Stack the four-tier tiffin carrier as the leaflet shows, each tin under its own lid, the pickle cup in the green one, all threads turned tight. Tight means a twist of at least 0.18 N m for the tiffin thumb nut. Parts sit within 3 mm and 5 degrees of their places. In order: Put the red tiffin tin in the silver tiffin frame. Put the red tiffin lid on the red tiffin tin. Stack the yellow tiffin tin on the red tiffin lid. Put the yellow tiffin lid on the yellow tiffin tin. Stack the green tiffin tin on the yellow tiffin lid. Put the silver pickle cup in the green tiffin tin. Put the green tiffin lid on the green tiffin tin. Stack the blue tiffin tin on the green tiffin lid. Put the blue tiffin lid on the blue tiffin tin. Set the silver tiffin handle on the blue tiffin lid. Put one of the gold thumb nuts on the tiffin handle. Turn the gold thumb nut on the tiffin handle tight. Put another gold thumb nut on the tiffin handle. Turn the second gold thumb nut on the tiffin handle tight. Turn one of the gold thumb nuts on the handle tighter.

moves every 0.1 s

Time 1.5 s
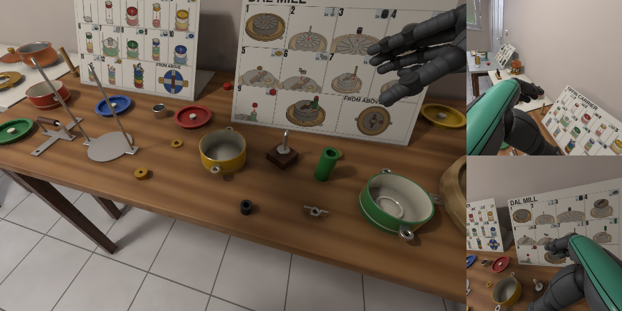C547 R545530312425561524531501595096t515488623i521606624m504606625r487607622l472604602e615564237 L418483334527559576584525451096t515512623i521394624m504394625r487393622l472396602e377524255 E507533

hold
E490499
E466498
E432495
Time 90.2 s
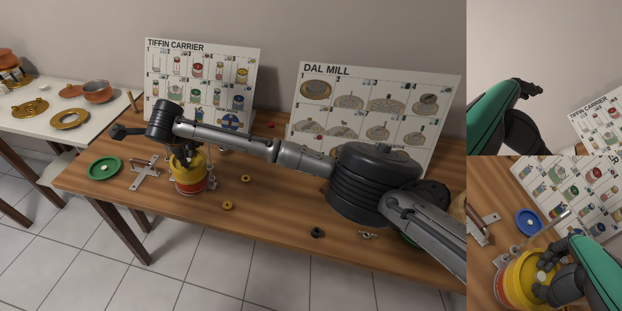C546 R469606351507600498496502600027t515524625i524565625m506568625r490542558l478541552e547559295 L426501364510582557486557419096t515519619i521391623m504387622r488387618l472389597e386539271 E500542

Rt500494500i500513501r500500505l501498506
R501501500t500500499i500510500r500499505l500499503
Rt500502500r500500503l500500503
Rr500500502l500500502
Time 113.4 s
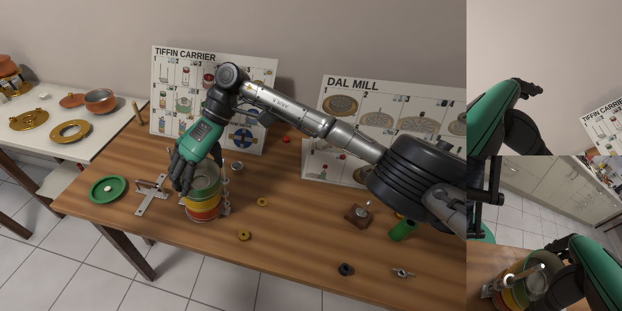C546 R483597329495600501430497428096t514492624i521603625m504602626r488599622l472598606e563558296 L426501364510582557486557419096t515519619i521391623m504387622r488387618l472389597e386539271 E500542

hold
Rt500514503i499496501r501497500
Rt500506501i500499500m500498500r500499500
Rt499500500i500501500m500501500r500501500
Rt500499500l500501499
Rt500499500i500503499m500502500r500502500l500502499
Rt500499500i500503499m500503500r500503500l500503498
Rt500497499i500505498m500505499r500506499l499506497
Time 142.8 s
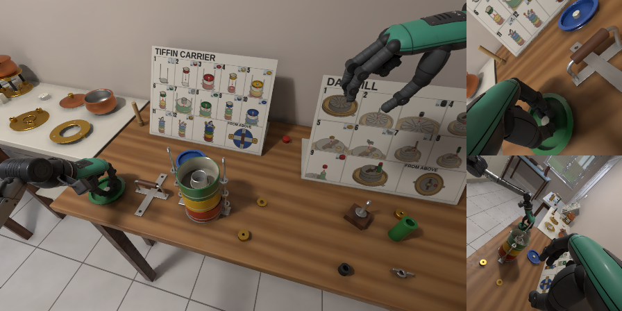C546 R556545327474597504405474517050t515514624i523579625m506579625r490540566l479539559e623540255 L410628342494600502466500406009t515466624i524447625m507438625r490460563l479461557e398588236 E500542

Lt501492498i499504499m499505498r500500497
Lt501493498i499503499r500500497l500500498
L499501500t501492498r500500497l500500498
Lr500500497l500500498
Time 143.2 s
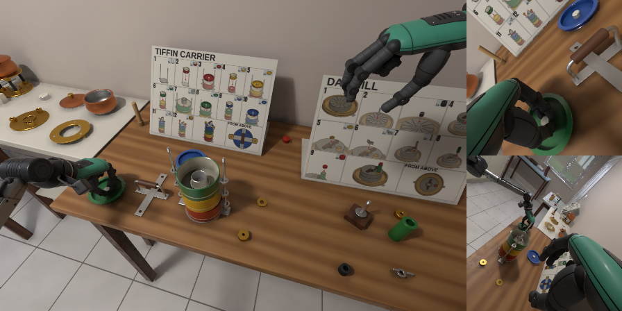C546 R556545327474597504405474517050t515514624i523579625m506579625r490540566l479539559e623540255 L410628342494600502466500406008t515466624i523448625m506439625r490460560l479460554e398588236 E500542

Ll500499498
Lr500499498l500499498
L500499500
L500496500
L500490500t501494499i500502500m500504499r499499499l500499499
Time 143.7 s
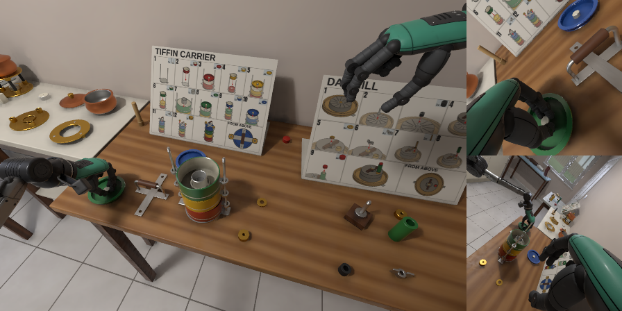C546 R556545327474597504405474517050t515514624i523579625m506579625r490540566l479539559e623540255 L410628342494600502466500406008t515466624i523447625m506438625r490460557l478459552e398588236 E500542

L502480500t500495499i500501500r499498500l500499500
L506470499l500500501
L514462498500502500500r500499501
L522458496500504500500i499502499
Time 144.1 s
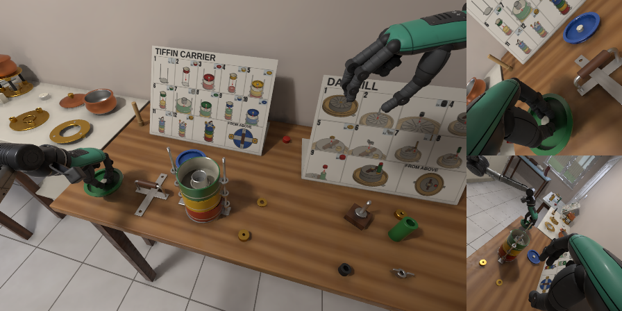C546 R556545327474597504405474517050t515514624i523579625m506579625r490540566l479539559e623540255 L413616342494600502465500406008t515466624i524447625m506438625r490458558l478459552e396586237 E500542

L528457495500505500500t500493498
L531457495500505500500m500505498r500500499
L532458495499505500500t500492498i499503499l501500499
L532459495499505500500m500506498r500499498
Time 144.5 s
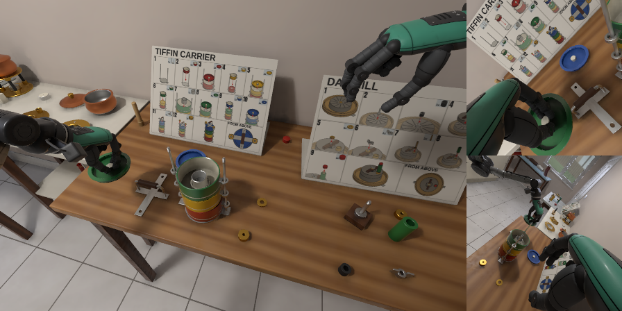C546 R556545327474597504405474517050t515514624i523579625m506579625r490540566l479539559e623540255 L426598339494600503458500409008t515466624i523447625m506438625r490458557l478459552e395583243 E500542

L532459495500505500500
L533460494500505500500l500499499
L535461494500506499500
L536463494500506499500
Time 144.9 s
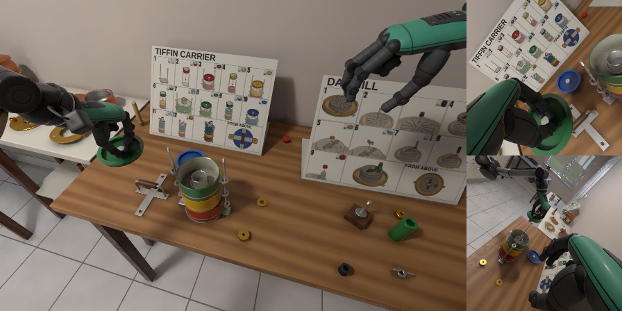C546 R556545327474597504405474517050t515514624i523579625m506579625r490540566l479539559e623540255 L440581337494600503451500413008t515466624i523447625m506439625r490457556l478458551e396580254 E500542

L538466493500505500500e516494533
L541468493500504500500
L544471493500505500500
L545475492500505500500e513483531
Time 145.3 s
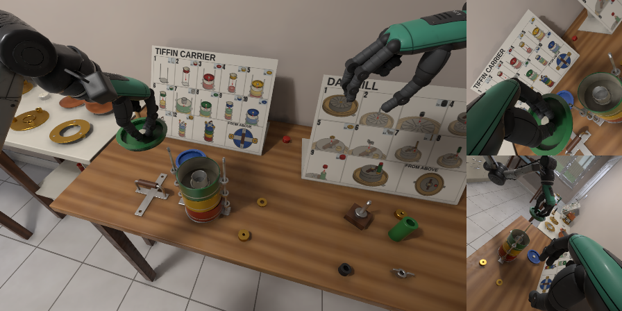C546 R556545327474597504405474517050t515514624i523579625m506579625r490540566l479539559e623540255 L457568334494600504445500416008t515466624i523447625m506439625r490457556l478458551e404577269 E500542

L547482491500506499500e508479527
L546493491500507499500e509483521
L540513493500507499500e510499508
L530531495500507499500
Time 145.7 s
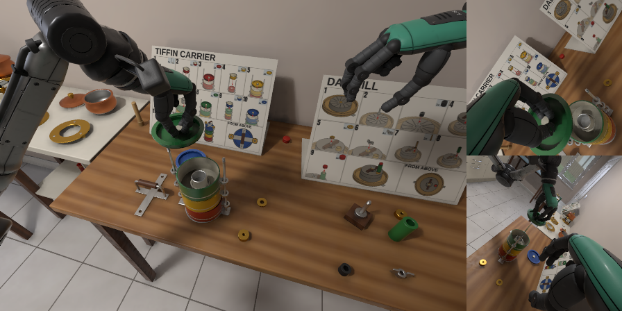C546 R556545327474597504405474517050t515514624i523579625m506579625r490540566l479539559e623540255 L476566331494600504437500422008t515466624i523447625m506439625r490457556l478458551e408571277 E500542

L517542496500506499500
L507544498500505499500
L501536499500504500500
L499526499
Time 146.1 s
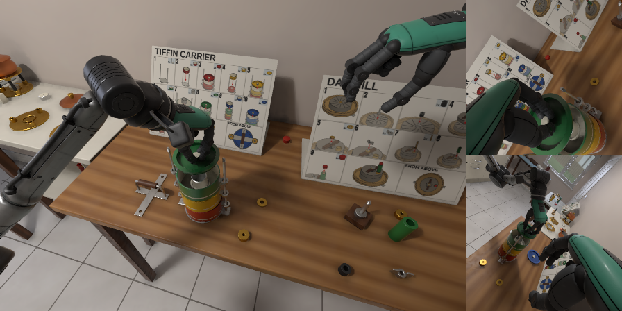C546 R556545327474597504405474517050t515514624i523579625m506579625r490540566l479539559e623540255 L481583330494600504432499427008t515466624i523447625m506439625r490457556l478458551e407578270 E500542

L500513500t499492498i500502500m500506497
L500504500
L500500500500501499500
hold
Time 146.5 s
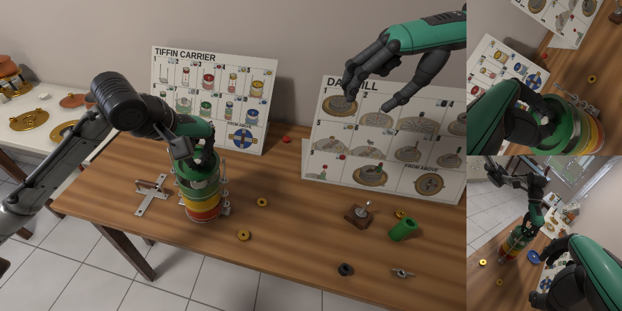C546 R556545327474597504405474517050t515514624i523579625m506579625r490540566l479539559e623540255 L481586330495600504431500428008t515466625i524448626m506439625r490457556l478458551e406579268 E500542

L499499500500500500500
L500500500
L500502500
L499504500499500499500
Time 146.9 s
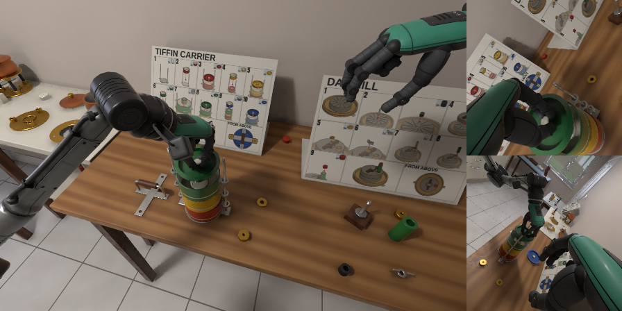C546 R556545327474597504405474517050t515514624i523579625m506579625r490540566l479539559e623540255 L481587330495600504431500428008t515466625i524448626m506439625r490457556l478458551e406579268 E500542

L499505500
L499505500499500498500
L499505499499500498500
L499505499499500499500
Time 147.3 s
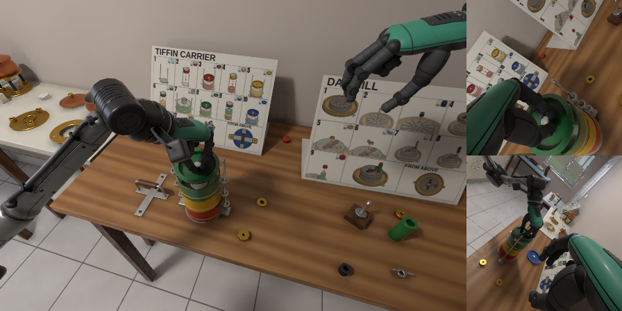C546 R556545327474597504405474517050t515514624i523579625m506579625r490540566l479539559e623540255 L481589330497600503431500428008t515466625i524448626m506439625r490457556l478458551e405580266 E500542

L500505500
L500505500
L500505500
L500505499
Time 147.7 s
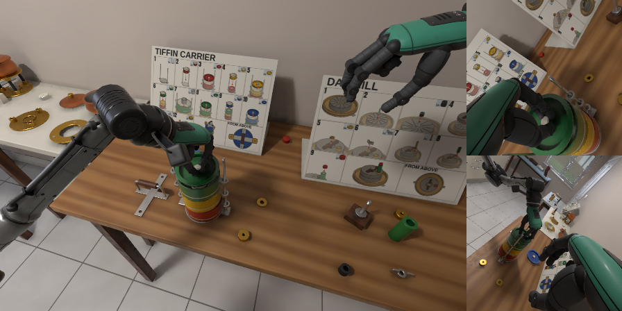C546 R556545327474597504405474517050t515514624i523579625m506579625r490540566l479539559e623540255 L481592330497600502431500428008t515466625i524448626m506439625r490457556l478458551e405580265 E500542

L500505499
L500504500
L500504500
L500504500
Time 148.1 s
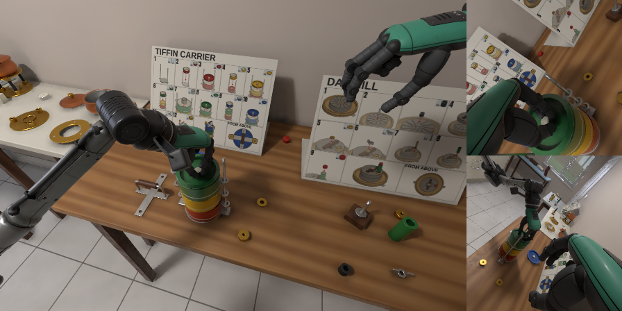C546 R556545327474597504405474517050t515514624i523579625m506579625r490540566l479539559e623540255 L481593330497600502431500428008t515466625i524448626m506439625r490457556l478458551e405581264 E500542

L500504500
L500503500
hold
L500499500t500491497i500501499
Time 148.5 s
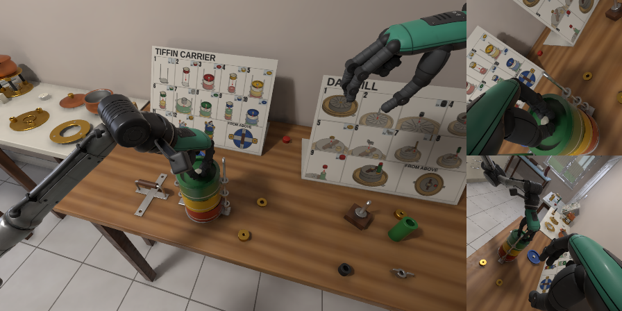C546 R556545327474597504405474517050t515514624i523579625m506579625r490540566l479539559e623540255 L481595330497600502431500428008t515466625i524448625m506439625r490457556l478458551e405581264 E500542

hold
L500500500
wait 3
Lt500494498m500505498
Lt500498499i500501500m500502499
Lt500501500i500499500m500499500
Lt500501500i500498500m500499500
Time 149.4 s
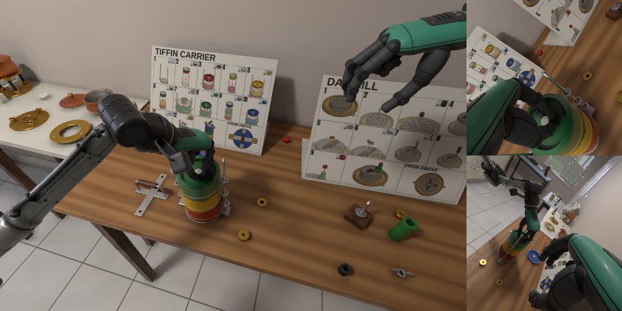C546 R556545327474597504405474517050t515514624i523579625m506579625r490540566l479539559e623540255 L481595330497600502431500428009t515467624i524447625m506438625r490457556l478458551e405581264 E500542

Lt500502500i500497500m500498500
Lt500502500i500497500m500497500
Lt500505500i500493500m500494500r500501501l500501501
Lt500509500i500485500m500491500r500500503l500500503
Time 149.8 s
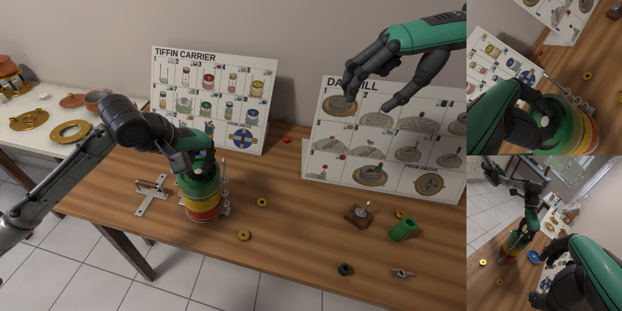C546 R556545327474597504405474517050t515514624i523579625m506579625r490540566l479539559e623540255 L481595330497600502431500428016t515469624i524443625m506434625r490457556l478458551e405581264 E500542

Lm500494500r500501504l500501504
Lm500498500r500503504l501502506
Lt500501500m500501500r500502505
Lr500500504l500500502
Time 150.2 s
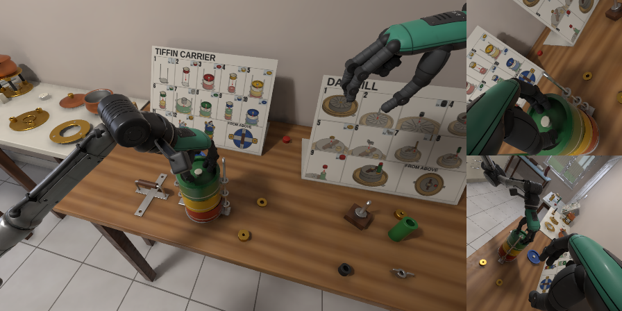C546 R556545327474597504405474517050t515514624i523579625m506579625r490540566l479539559e623540255 L481595330497600502431500428033t515477624i524430625m506429625r490460562l479460557e405581264 E500542

Lm500501500r500499503l500500502
Lr500500502
hold
Lr500501501l501501501
L500499500r500500501
L500495500
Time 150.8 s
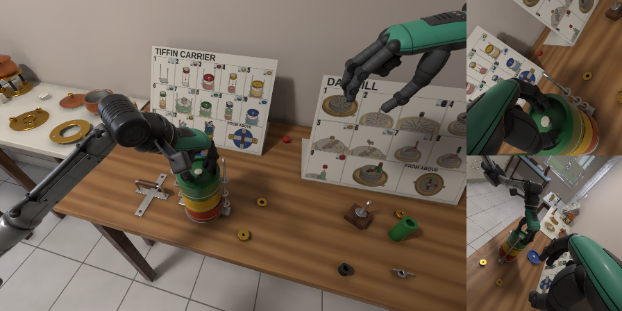C546 R556545327474597504405474517050t515514624i523579625m506579625r490540566l479539559e623540255 L481595330497600502431500428032t515477624i524430625m506429625r490460566l479461560e405581264 E500542

L500490499
L500485499
L500483500
L500489501
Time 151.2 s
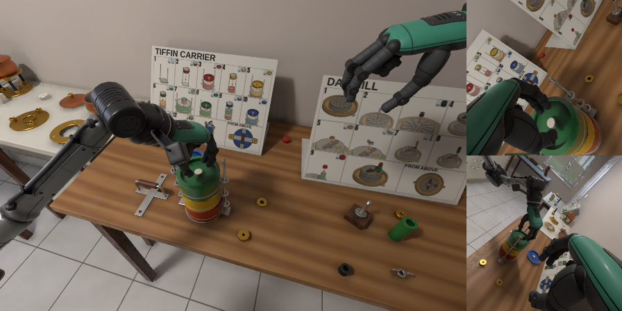C546 R556545327474597504405474517050t515514624i523579625m506579625r490540566l479539559e623540255 L480590329497600502431500428032t515477624i524430625m506429625r490460566l479461560e405580266 E500542

L500496500
hold
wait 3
R499499500
R497497500501499502500
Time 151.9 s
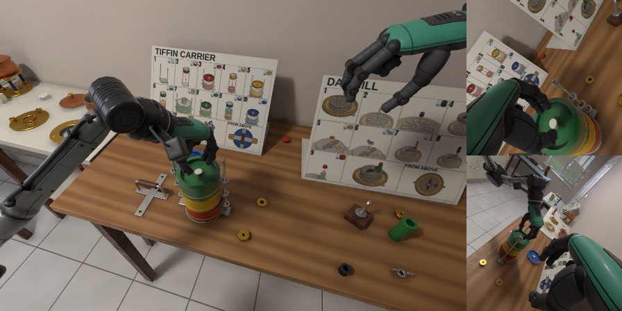C546 R555545327474597504405474517050t515514624i523579625m506579625r490540566l479539559e623540255 L480588330497600502431500428032t515477624i524430625m506429625r490460566l479461560e405579267 E500542

R492494500503498506500
R485489500504497510500
R480484501506496514500e500500500
R477478501508496518500e501499498
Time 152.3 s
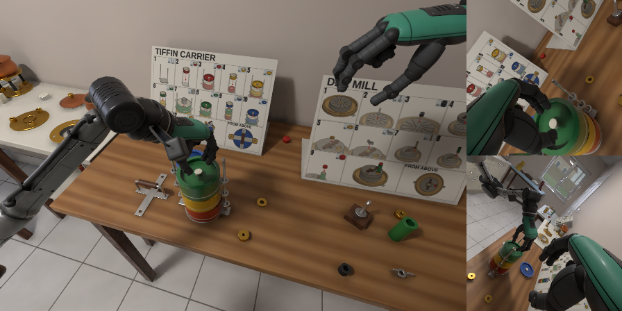C546 R549541327461592509409460511050t515514624i523579625m506579625r490540566l479539559e623540256 L480588330497600502431500428032t515477624i524430625m506429625r490460566l479461560e405579267 E500542

R475472502509497522500e501502497
R475466504509499525500e500502499
R477461507509501528500e500503499
R481458511509505530500e501503497
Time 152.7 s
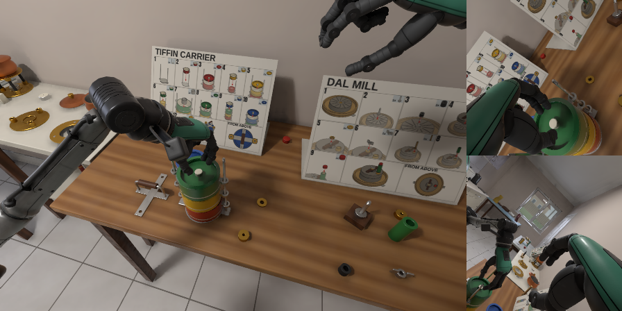C546 R539528329436575517424435502050t515514624i523579625m506579625r490540566l479539559e623541255 L480588330497600502431500428032t515477624i524430625m506429625r490460566l479461560e405579267 E500542

R487456516507509530500e501503497
R495458521504514530500e500504498
R502464527500518528500e501503497
R509473533496521525500e501503497
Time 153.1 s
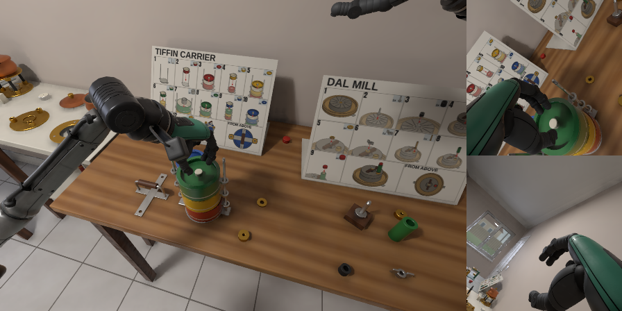C546 R534507339414536537464407506050t515514624i523579625m506579625r490540566l479539559e623542254 L480588330497600502431500428032t515477624i524430625m506429625r490460566l479461560e405579267 E500542

R517484540493525521500e500504498
R529493548492530514500e500503499
R540503551490534505500e500503499
R544514548487534498500e499502501
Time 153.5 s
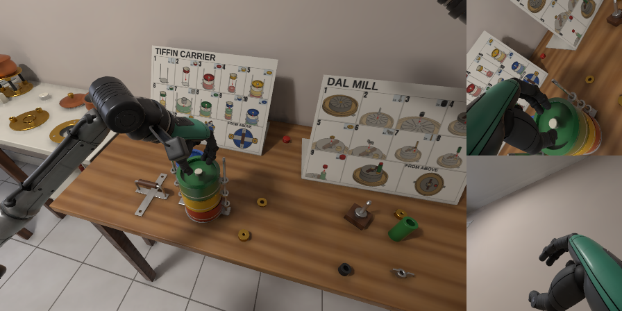C546 R546503359430525567490404526050t515514624i523579625m506579625r490540566l479539559e623542254 L480588329497600502431500428032t515477624i524430625m506429625r490460566l479461560e405579267 E500542

R543525540484530493500e499502501
R537536529480524489500e499502501
R531542519478519487500e499501502
R525545509477513485500e500502500
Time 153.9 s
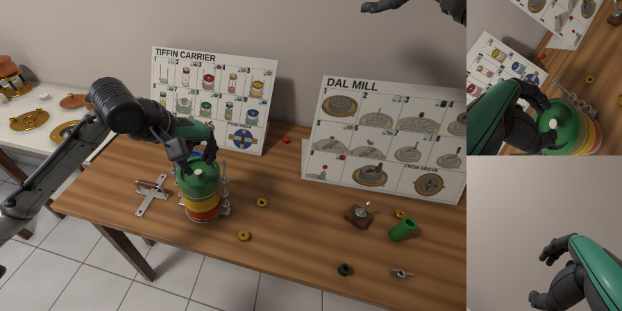C546 R562515372458548577493414550050t515514624i523579625m506579625r490540566l479539559e623543254 L481588330497600502431500428032t515477624i524430625m506429625r490460566l479461560e405580267 E500542

R519545499477507485500e500501500
R513540492478502486500
R509535488480499487500e500500500
R505529486483497489500e499502501
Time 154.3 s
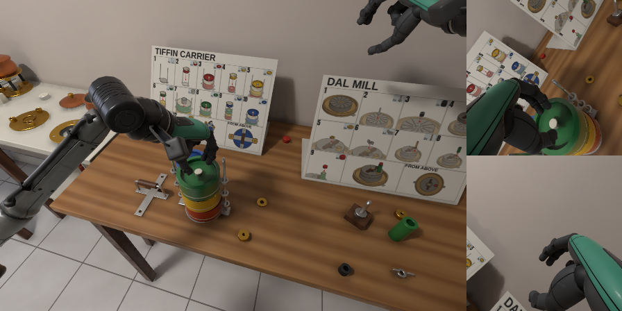C546 R570537369479580556481440578050t515514624i523579625m506579625r490540566l479539559e623543254 L480588330497600502431500428032t515477624i524430625m506429625r490460566l479461560e405579267 E500542

R502524486486495491500e499500502
R501516488489495493500e500500501
R501510491493496495500
R500505495496498498500
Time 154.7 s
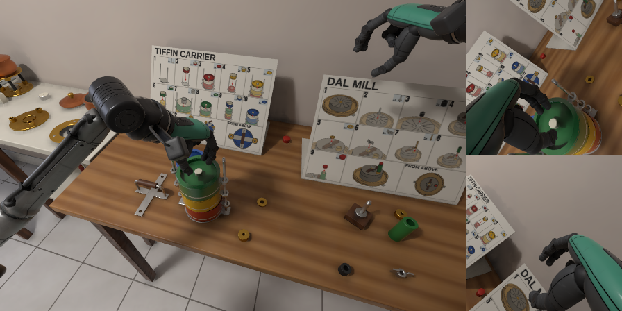C546 R571545364485590541470456585050t515514624i523579625m506579625r490540566l479539559e623543254 L480588329497600502431500428032t515477624i524430625m506429625r490460566l479461560e405579267 E500542

hold
hold
hold
Rt500497501i500505500m500502500
Rt500485501i500514499m500511500r500500506l501499503
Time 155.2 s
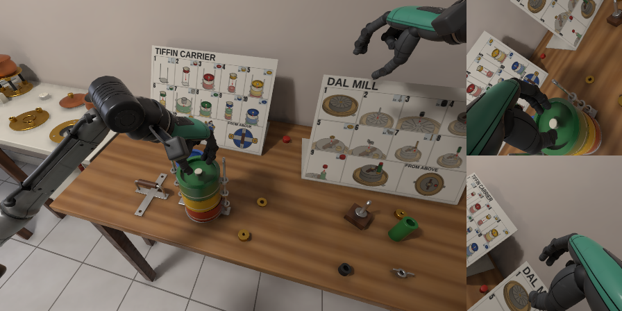C546 R571545363485591540469458585051t515513624i523580625m506579625r490540566l479539559e623543254 L480588329497600502431500428032t515477624i524430625m506429625r490460566l479461560e405579267 E500542

Rt499467495i499534492m499530494r498515534l500502521
R500500500t501458485i498541484m498540488r496553548l496528543
Rt502467483m498535486r497582530l490569533
Rt499483488r500567505l491581499
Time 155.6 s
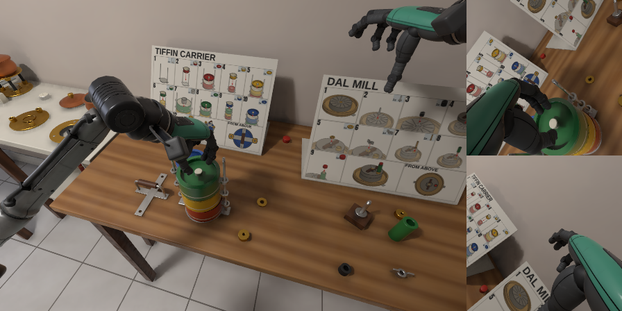C546 R571546363485591540469458585096t516470613i522623612m505620615r487590617l474569605e623543254 L480588329497600502431500428032t515477624i524430625m506429625r490460566l479461560e405579267 E500542

Rt499495494i499507495m499509494r501538489l495551484
Rt499498497m500504496r501515492l500518487
Rm500503498r500508495l501505495 L500499500
Rl500505495 L499489501
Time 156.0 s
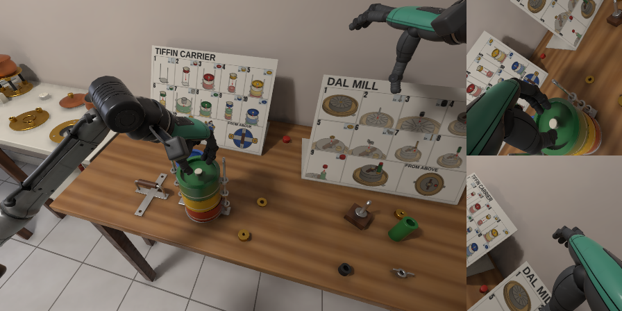C546 R571546363485591540469458585096t515464607i521629607m504630608r488630605l470622587e623543254 L480588330497600502431500428032t515477624i524430625m506429625r490460566l479461560e405579267 E500542

L497476501
L489465504
L479460509
L473466510503495499500
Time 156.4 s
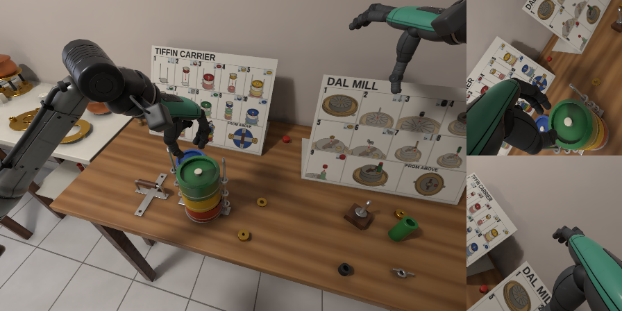C546 R571546363485591540469458585096t515464606i521629607m504631608r487631604l470624585e623543254 L476575332497600502431500428032t515477624i524430625m506429625r490460566l479461560e405574272 E500542

L473476509507489496500
L467483511509486495500
L459483514510486495500
L454482516510486496500
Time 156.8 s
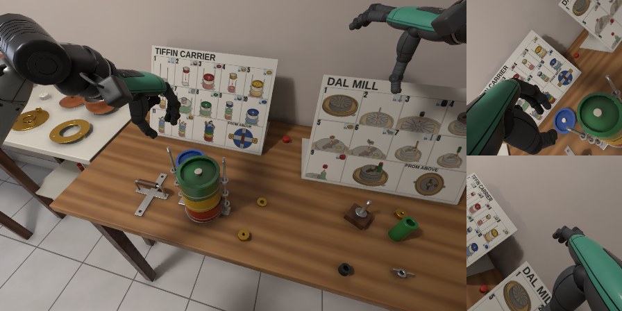C546 R571546363485591540469458585096t515464606i521629607m504631608r487631604l470624585e623543254 L462566337502599515445514417032t515477624i524430625m506429625r490460566l479461560e397572266 E500542

L452482517510486496500
L452483518510486496500
L451483518509486496500
L451483518509486496500
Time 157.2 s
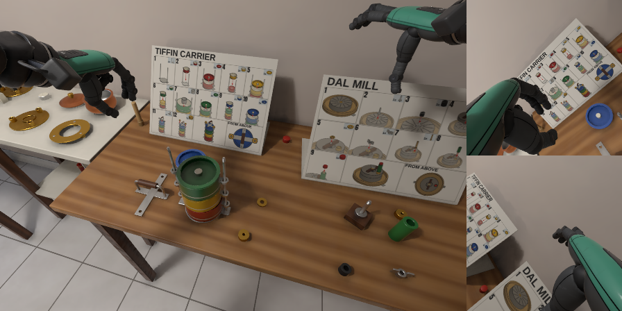C546 R571546363485591540469458585096t515464606i521629607m504631608r487631604l470624585e623543254 L441558345504596529465529411032t515477624i524430625m506429625r490460566l479461560e390571257 E500542

L452483518510486496500
L452483517510486496500
L452483517510486496500e500504492
L456484516509487496500
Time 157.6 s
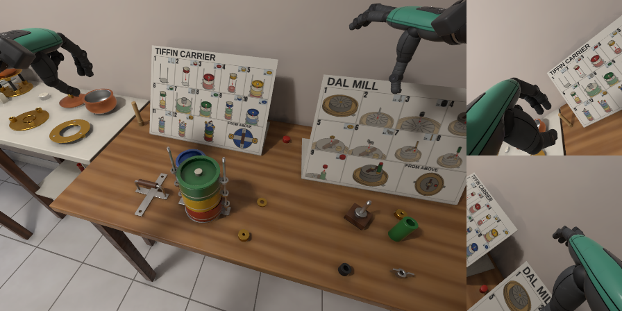C546 R571546363485591540469458585096t515464606i521629607m504631608r487631604l470624585e623543254 L423551352503591542483542411032t515477624i524430625m506430625r490460566l479461560e388571251 E500542

L461486515508489497500
L471490511506491498500
L480493507504494498500
L490496504502497499500
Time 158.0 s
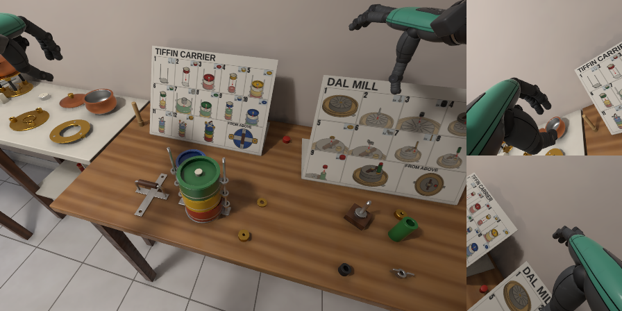C546 R571546363485591540469458585096t515464606i521629607m504631608r487631604l470624585e623543254 L407545359501586552499552414032t515477624i524430625m506430625r490460566l479461560e388572251 E500542

hold
hold
hold
hold
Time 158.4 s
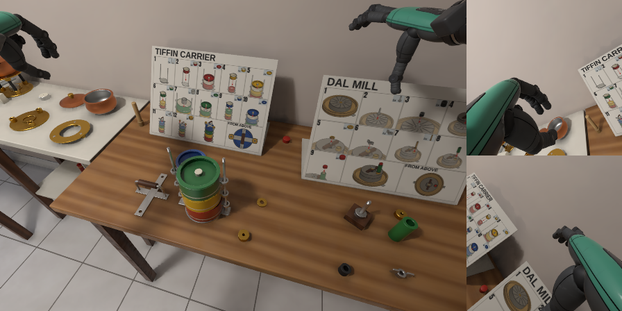C546 R571546363485591540469458585096t515464606i521629607m504631608r487631604l470624585e623543254 L406545359500585552500552415032t515477624i524430625m506430625r490460566l479461560e388572251 E500542

B500499500
B500495498
B500488495
B501479492
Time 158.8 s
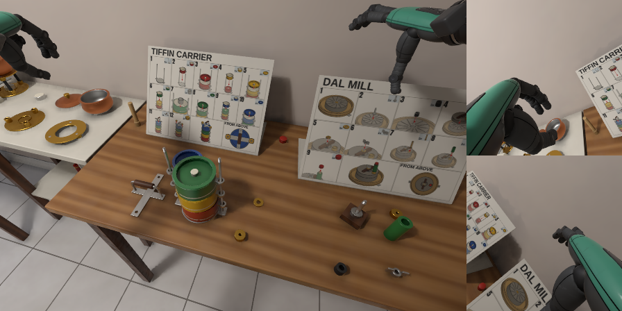C546 R571545363486591540469458585096t515464606i521629607m504631608r487631604l470624585e623543254 L406545359501585552500552415032t515477624i524430625m506430625r490460566l479461560e388572251 E500542

B501471489
B500465486
B500459483
B501453481
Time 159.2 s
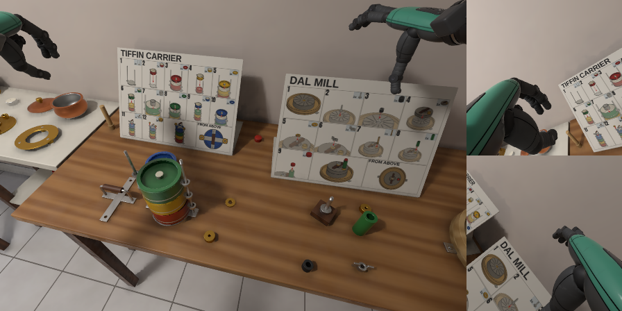C546 R571546363486591540469458585096t515464606i521629607m504631608r487631604l470624585e623543254 L406545359500585552499552415032t515477624i524430625m506430625r490460566l479461560e388572251 E500542

B501448479
B500444478
B500441477
B500439476
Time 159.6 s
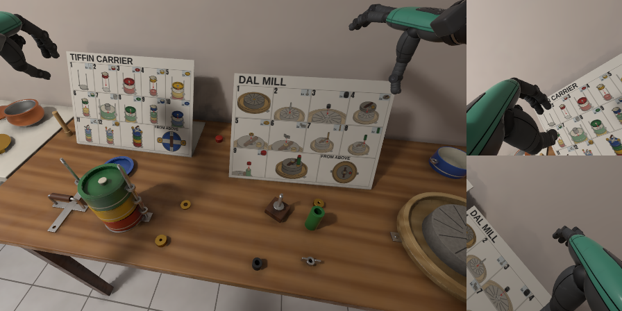C546 R571546363485591540469458585096t515464606i521629607m504631608r487631604l470624585e619543255 L406545359500585552499552415032t515477624i524430625m506430625r490460566l479461560e385572250 E500542

B500439476
B501439476
B501441477
B500444478
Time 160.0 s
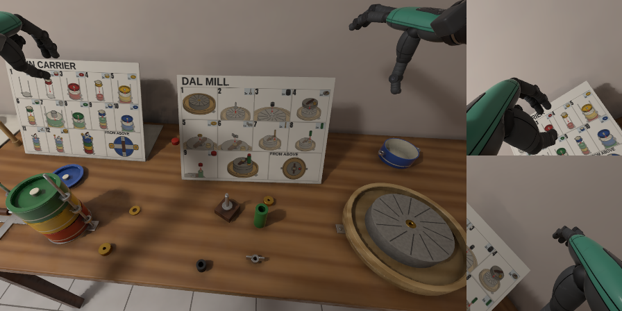C546 R571546363485591540469458585096t515464606i521629607m504631608r487631604l470624585e623543254 L406545359500585552499552415032t515477624i524430625m506430625r490460566l479461560e388572251 E500542

B500448479
B501453481
B501458483
B500464486
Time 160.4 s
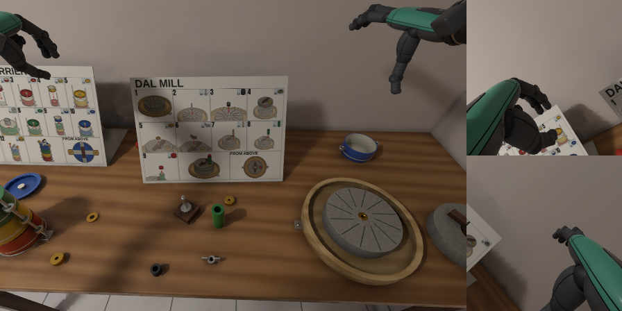C546 R571546363485591540470458585096t515464606i521629607m504631608r487631604l470624585e622543254 L406545359500585552499552415032t515477624i524430625m506430625r490460566l479461560e387572251 E500542

B500472489
B501480492
B501487495
hold
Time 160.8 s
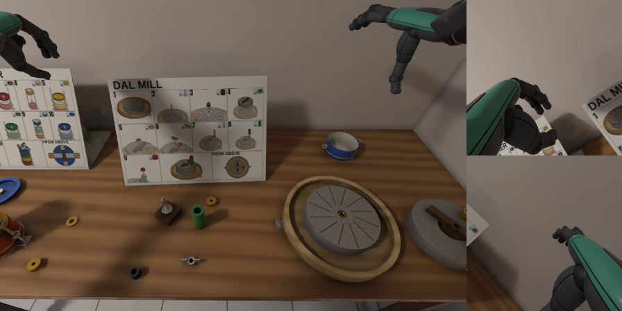C546 R571546363485591540470458585096t515464606i521629607m504631608r487631604l470624585e622543254 L406545359500585552499552415032t515477624i524430625m506430625r490460566l479461560e387572251 E500542

hold
hold
hold
hold
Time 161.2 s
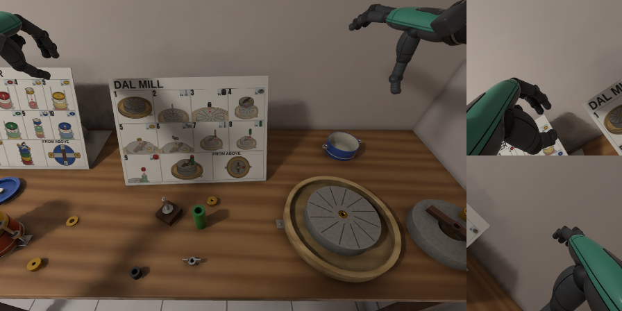C546 R571546363486591540469458585096t515464606i521629607m504631608r487631604l470624585e623543254 L406545359500585552499552415032t515477624i524430625m506430625r490460566l479461560e388572251 E500542

R502502500i500500501m500499501r500499501l500499501
R503508503499501500500t500505506i500494506m500493506r500494506l502494507
R505517506498501499500t500512510i500488510m500488510r500488510l502490510
R509529510497502498500t500511509i500487510m500487510r500488510l501495505
